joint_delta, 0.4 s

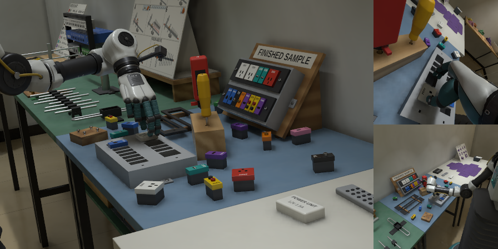R joints 28 -4 62 -39 -104 108, 475 -298 73, 0 0 -100, -36 -93 0, 56, tips 15 12 124, 24 82 126, 7 82 126, -10 40 62, -22 39 56. Torso joints 443. Base. Camera -455 -1461 455, 65 72 -25, 72 -69 -10

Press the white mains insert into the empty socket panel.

R492513482512522509499t500500500i500499500m500500500r500500503l500500504 B500500500
